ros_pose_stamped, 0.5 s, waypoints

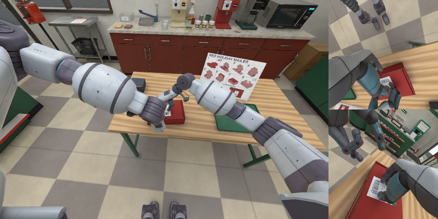R 620 -2 99, 0 0 -100, 5 100 0, 32, tips 21 31 153, 30 83 154, 5 84 154. L 513 41 167, 84 4 -53, 51 26 82, 38, tips 21 -18 153, 21 -99 154, 9 -54 93. Base. Head 0 52. Camera 135 0 714, 62 0 -79, 0 -100 0
right_pose: {position: {x: 0.6201, y: -0.0019, z: 0.0994}, orientation: {x: 0.023, y: 1.000, z: -0.002, w: 0.001}}
right_gripper: {position: 0.0319}
right_thumb: {thumb_x: 0.0214, thumb_y: 0.0312, thumb_z: 0.1531}
right_index: {index_x: 0.0298, index_y: 0.0833, index_z: 0.1542}
right_middle: {middle_x: 0.0054, middle_y: 0.0836, middle_z: 0.1539}
left_pose: {position: {x: 0.5127, y: 0.0410, z: 0.1667}, orientation: {x: 0.526, y: 0.701, z: 0.308, w: 0.371}}
left_gripper: {position: 0.0383}
left_thumb: {thumb_x: 0.0212, thumb_y: -0.0178, thumb_z: 0.1534}
left_index: {index_x: 0.0210, index_y: -0.0985, index_z: 0.1544}
left_middle: {middle_x: 0.0087, middle_y: -0.0544, middle_z: 0.0929}
base: {forward: 0.0000, left: 0.0000, turn_left: 0.000}
head: {pan: 0.001, tilt: 0.908}

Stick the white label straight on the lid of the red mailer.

right_pose: {position: {x: 0.5999, y: -0.0028, z: 0.1045}, orientation: {x: 0.022, y: 1.000, z: -0.001, w: -0.001}}
right_gripper: {position: 0.0320}
right_thumb: {thumb_x: 0.0213, thumb_y: 0.0322, thumb_z: 0.1531}
right_index: {index_x: 0.0298, index_y: 0.0843, index_z: 0.1544}
right_middle: {middle_x: 0.0064, middle_y: 0.0846, middle_z: 0.1549}
left_pose: {position: {x: 0.5030, y: 0.0834, z: 0.1936}, orientation: {x: 0.526, y: 0.701, z: 0.309, w: 0.369}}
left_gripper: {position: 0.0385}
left_thumb: {thumb_x: 0.0213, thumb_y: -0.0179, thumb_z: 0.1534}
left_index: {index_x: 0.0212, index_y: -0.0994, index_z: 0.1541}
left_middle: {middle_x: 0.0086, middle_y: -0.0549, middle_z: 0.0923}
